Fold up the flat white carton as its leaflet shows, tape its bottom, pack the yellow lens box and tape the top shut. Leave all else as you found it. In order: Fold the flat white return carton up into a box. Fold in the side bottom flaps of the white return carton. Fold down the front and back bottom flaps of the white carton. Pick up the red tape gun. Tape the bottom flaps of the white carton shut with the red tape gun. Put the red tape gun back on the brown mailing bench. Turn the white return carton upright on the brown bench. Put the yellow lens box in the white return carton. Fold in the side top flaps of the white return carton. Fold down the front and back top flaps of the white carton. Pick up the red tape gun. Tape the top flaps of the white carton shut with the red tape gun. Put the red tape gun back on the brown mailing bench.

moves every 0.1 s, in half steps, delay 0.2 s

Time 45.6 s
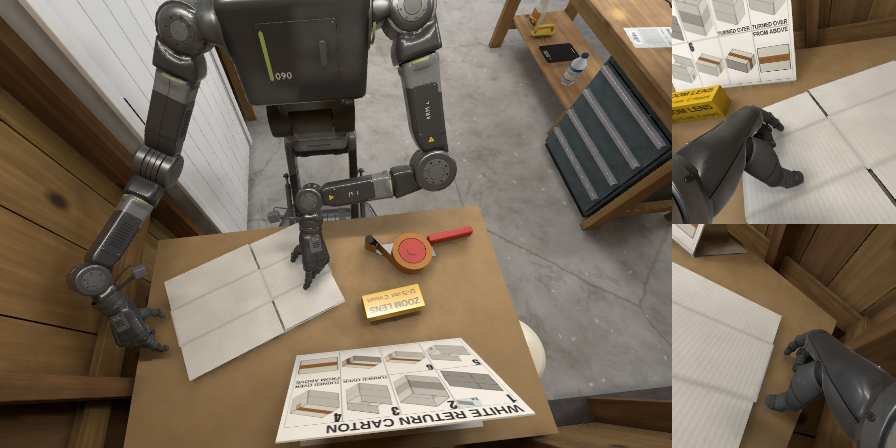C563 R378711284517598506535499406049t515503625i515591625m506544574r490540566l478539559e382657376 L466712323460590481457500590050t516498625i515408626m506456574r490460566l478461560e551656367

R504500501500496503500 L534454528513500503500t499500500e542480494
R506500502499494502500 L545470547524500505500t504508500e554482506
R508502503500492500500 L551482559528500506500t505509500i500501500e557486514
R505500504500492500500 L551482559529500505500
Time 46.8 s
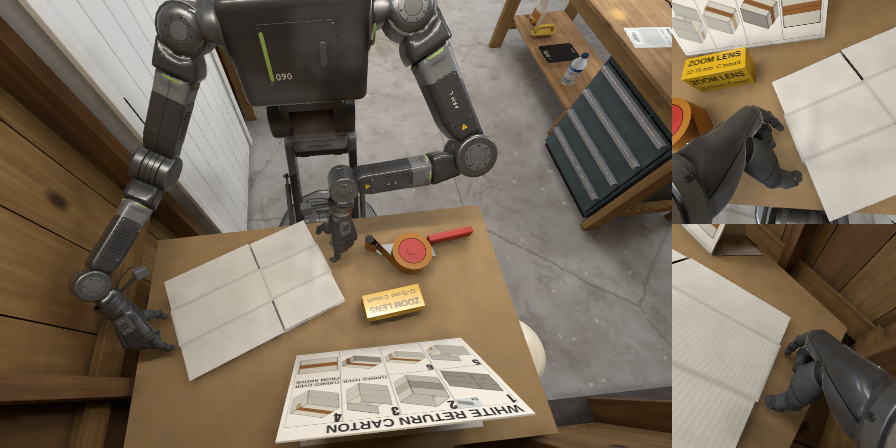C563 R380713284516598508545500411049t515503625i515591625m506544574r490540566l478539559e383655373 L484708341455588513457466584048t515496624i515410625m506456574r490460566l478461560e572651372

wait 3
R502496504
hold
R502496504
hold
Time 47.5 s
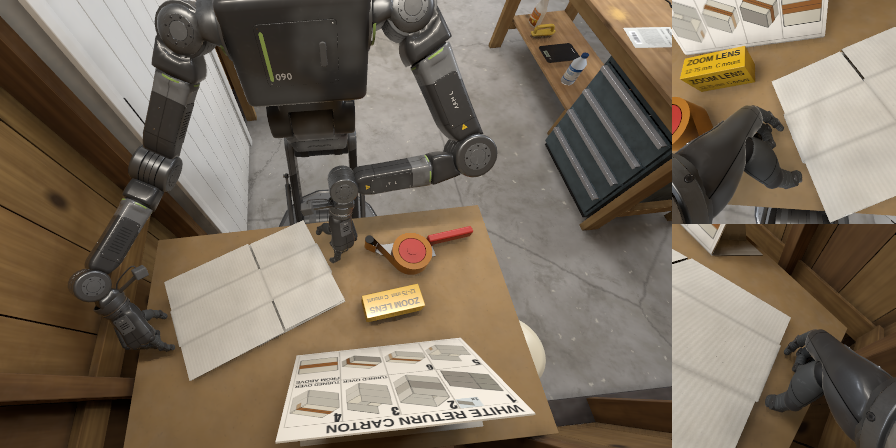C563 R380713284516598508545500411049t515503625i515591625m506544574r490540566l478539559e383655373 L484709341455588513457466584048t515496624i515410625m506456574r490460566l478461560e572651373

hold
R505500504 L502506501
R508506506 L502512501
R515510509 L496514499
R520510510 L490510497e487500490
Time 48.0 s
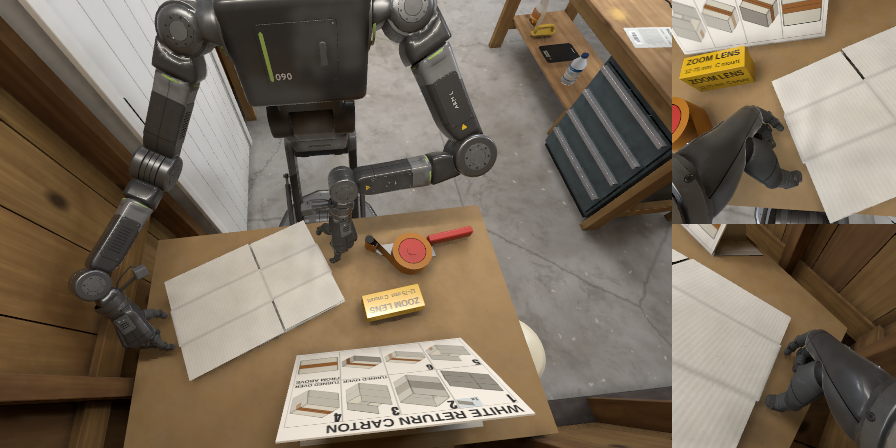C563 R381713285516598508545500411049t515503625i515591625m506544574r490540566l478539559e383656374 L484710341455588513457466584048t515496624i515410625m506456574r490460566l478461560e572651373

R515506507 L485504493e483500487
L483500492
L480500493
Rt501500500 L480500493i502499501
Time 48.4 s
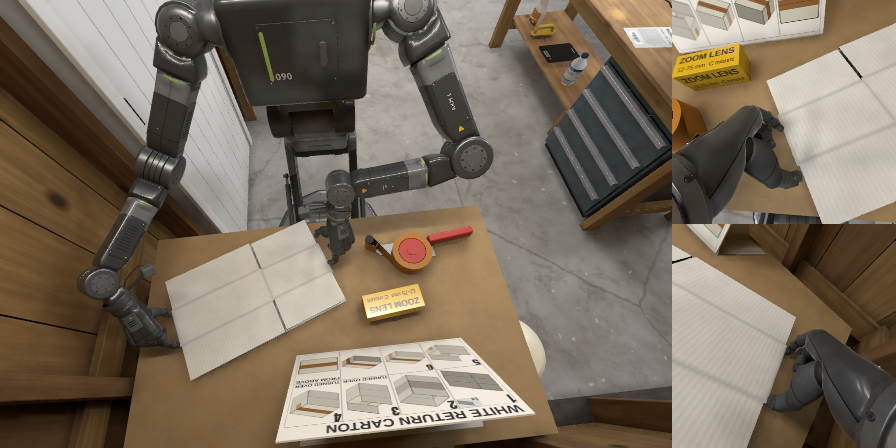C563 R383715286516598508545500410049t514503624i515591625m506544574r490540566l478539559e384657375 L482711340455589513457466584048t515496624i514410625m506456574r490460566l478461560e569651371

L485500493
R508500503t503500500 L490500497i504498501
Rt505500500i502500501 L493500500500504503500i505499501
L493500500
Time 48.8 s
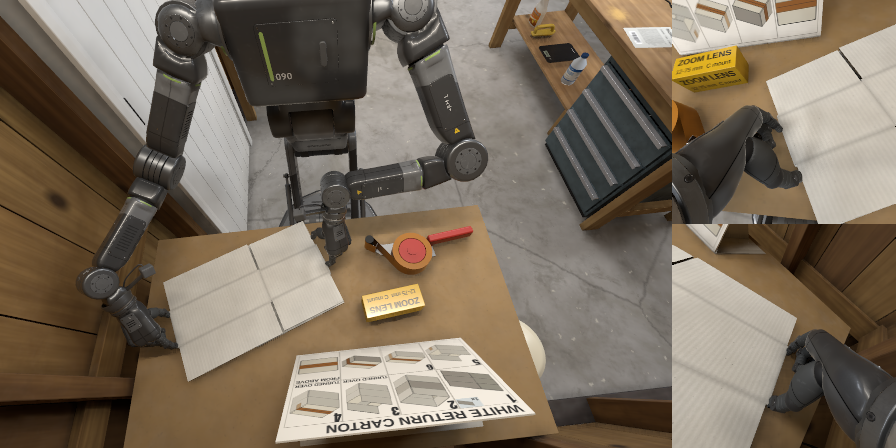C563 R382715285515599507544500410049t512503624i513591625m506544574r490540566l478539559e384657375 L480711339456589512456467583048t515496624i512410625m506456574r490460566l478461560e567652370

Rt506500500 Li506498501
Ri503499500 L493498500i507498501
Rt507500500 L493490500
Rt508500500i504500500 L491480498i508499500
Rt508500501 L492470497
Ri504500501 L492460497498504506500i508503501
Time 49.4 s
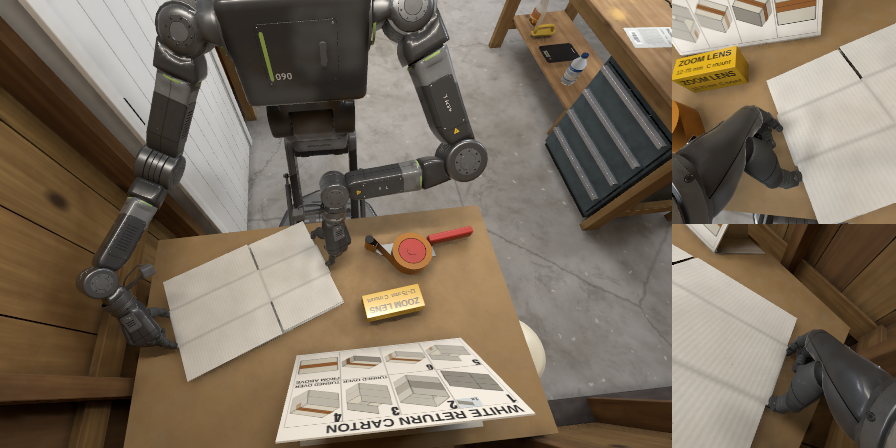C563 R382715285515599507544500410050t513502624i513590625m506544574r490540566l478539559e383657375 L480710339457589513456466583050t515496624i513406625m506456574r490460566l478461560e567652370

Ri504500501 L490454497i508504501
Rt507501501 L488452499497502508500i508505502
Rt508501500i505500500 L488454499497502508500i508507502e503486487
R515500507502498497500 L488442499495502509500e507482485
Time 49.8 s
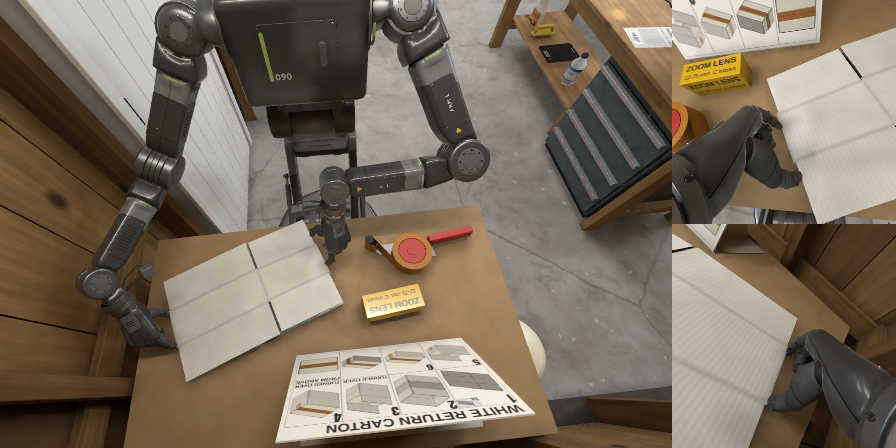C563 R382715285515599507544500410050t514502625i514590626m506544574r490540566l478539559e383657375 L480704338456589513456466583051t515497624i514405625m506456574r490460566l478461560e568650369

R523500510505498491500t508501500 L490422497494504511500i507508501e508476483
R533502516508498483500t508501500 L492406501495502514500i507507501e511476486
R544502521512498474500 L494398501495502514500i507507501e511472483
R552502525517496468500t509501500 L495400504495502514500e509474482
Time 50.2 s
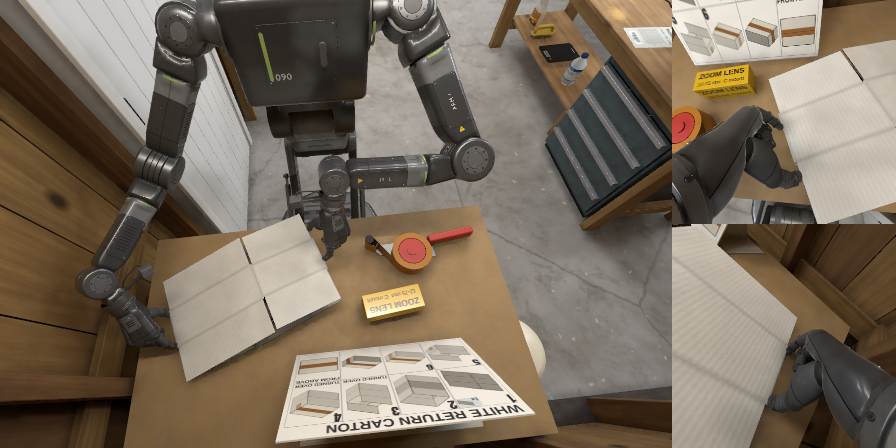C563 R383715286518598508544500410050t514503624i515591625m506544574r490540566l478539559e384657375 L479692338453587510455466583049t515497624i515409625m506456574r490460566l478461560e569646366

R558502527519498462500 L493402502495502514500e505474481
R561504526520498460500 L490412500496502512500i505502501e495474476
R562504528522498459500i504500501 L482420497i504500501e483474469
R558504527520498460500 L472428491i504497500e468474463
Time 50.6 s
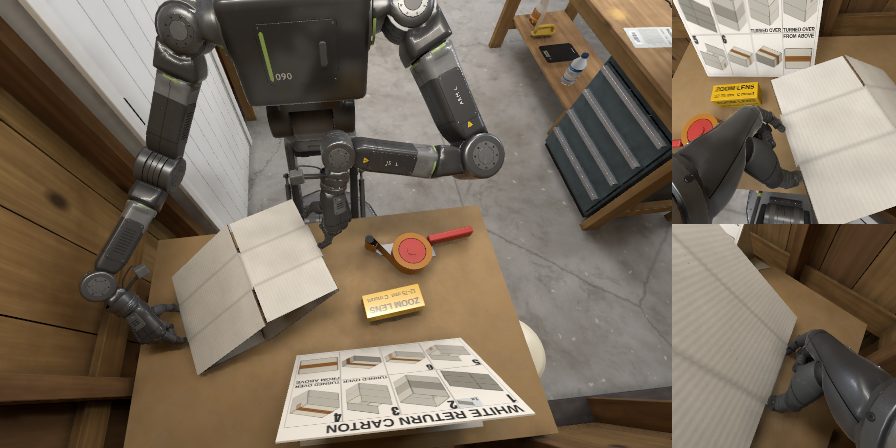C563 R390715290538591518544500410050t514503624i515591625m506544574r490540566l478539559e385656372 L479672338447584505456467583046t515497624i518414626m506456574r490460566l478461560e570641362

R555504524517498465500 L461436485i503495500
R547502521512498474500 L453444479i502494500
R543500520510498480500 L444452475i500494500
R537498518507498488500t504502500i501498500 L435464473i499494500
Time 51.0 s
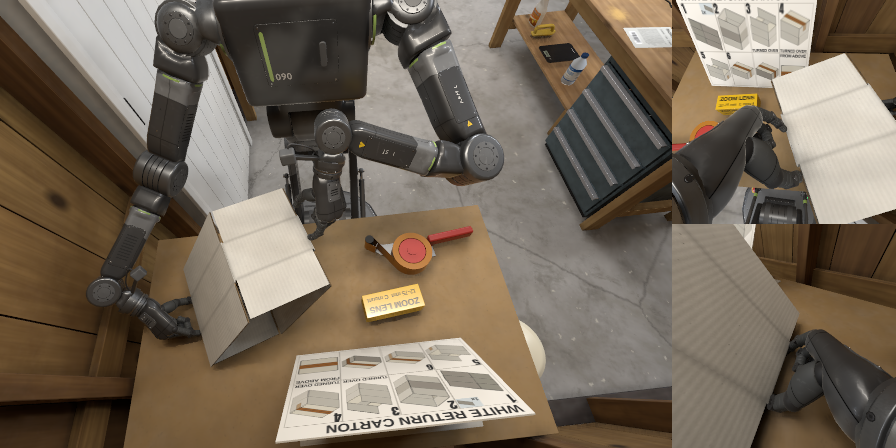C563 R400715294558577528544500410050t518502624i517592626m506544574r490540566l478539559e388655368 L474658336445583505457467584046t515497624i520414626m506456574r490460566l478461560e562636354

R529496515t501502500 L427470467i499495499e428472462
R520494510t499501500 L422482463i498495499e432454460
R514496508t496500500i500499500 L419494461e439440461
Rt494499500i499499500 L433504469i498493500e454450472
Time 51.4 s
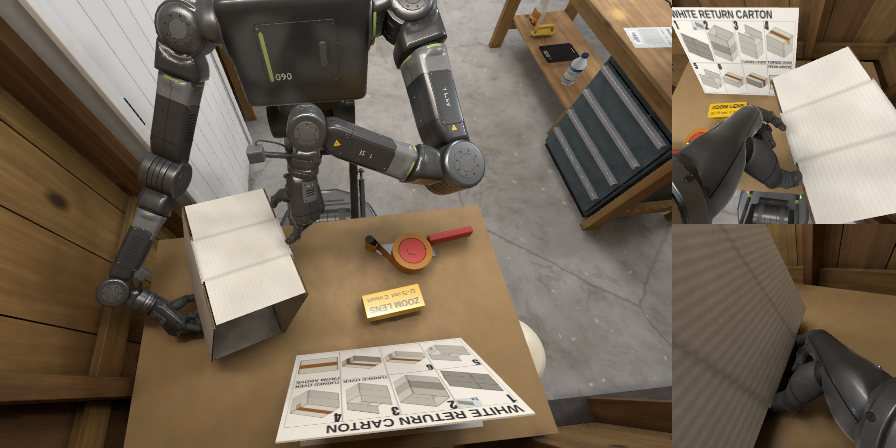C563 R406715297563571532545500411048t522504624i517590626m506544574r490540566l478539559e390658370 L461650329445583505457467584048t515497624i519412626m506456574r490460566l478461560e549629346

L462514484i498492500e474478488
R506500502t497499500 Li497490499e493500500
Li496488499
Li496487498
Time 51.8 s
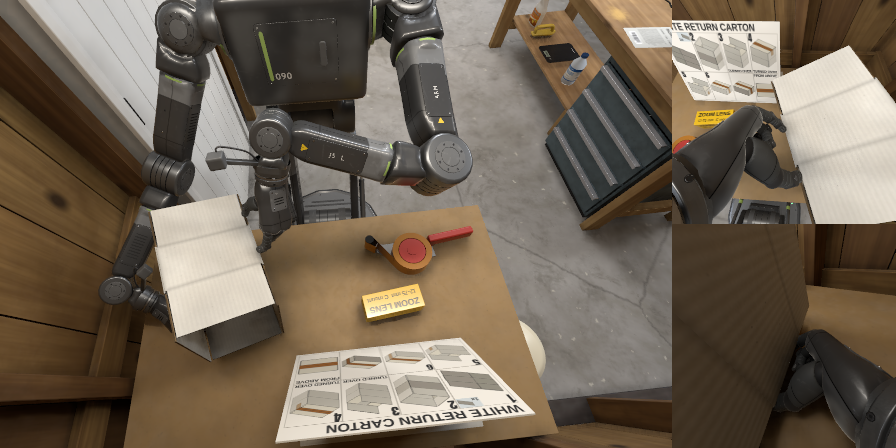C563 R406714298563571531544500410049t516503624i515590625m506544574r490540566l478539559e390658371 L451648324445583503457468585046t515497624i519415626m506456574r490460566l478461560e542621342

Li495486498
Li494485498
Ri500500501 Li494485498
Li494484498
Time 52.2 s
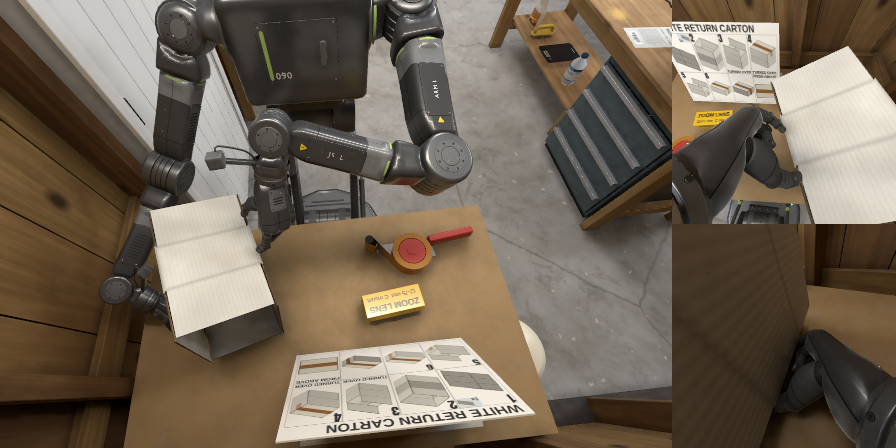C563 R407714298563571531544500410049t515503624i515590625m506544574r490540566l478539559e390658371 L451648324445583503457469585046t515497624i517414625m506456574r490460566l478461560e542621342

Li495484497
Li496484497
Ri501499500 Li497484497
L499526502507502500500i497484497
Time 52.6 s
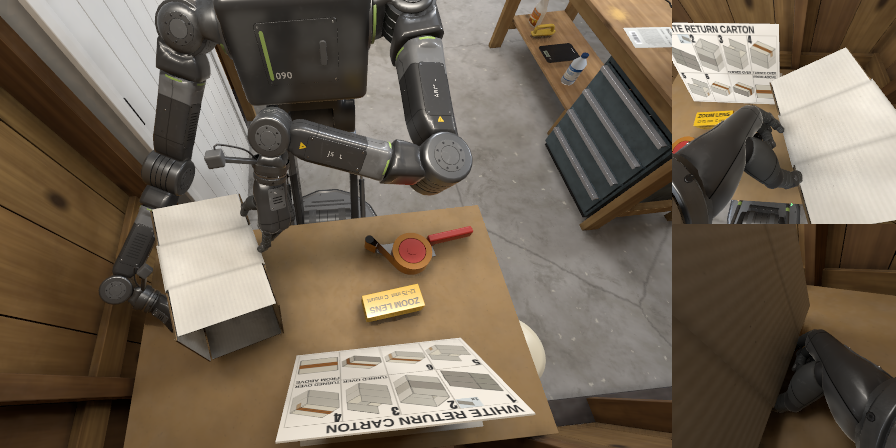C563 R407714298563571532545500410050t515503624i515591626m506544574r490540566l478539559e390658370 L451647324445583502457469585047t515497624i514412626m506456574r490460566l478461560e542621342

R503500500i501499499 L499528504497510498500i498483497
R501498498 L501530508486518495500
L503530510478522493500
L503532510475520493500i499487497
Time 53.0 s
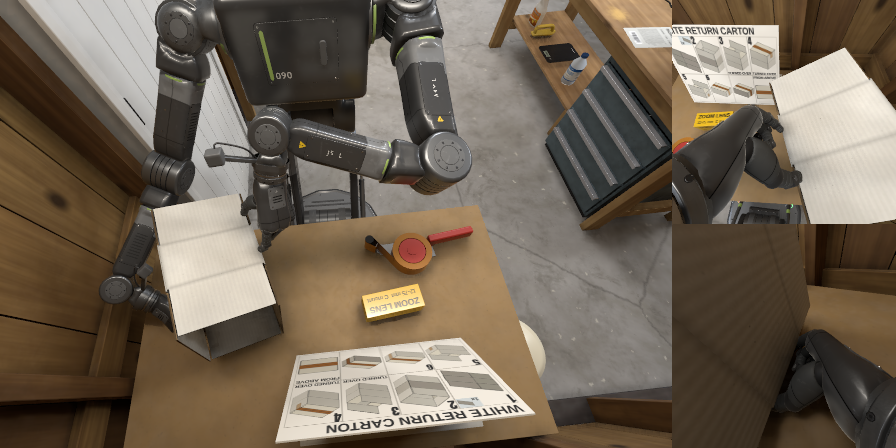C563 R407714298563571532545500411049t515503624i515590625m506544574r490540566l478539559e390658371 L451648325446584500460474588049t515497624i513409625m506456574r490460566l478461560e543621342

L500532507474512495500i499497499
R501498498 L501530506472506496500i499501500
R500498497 L500528507470502500500i499505501e496510502
R497498498 L501526508467502500500i499509502
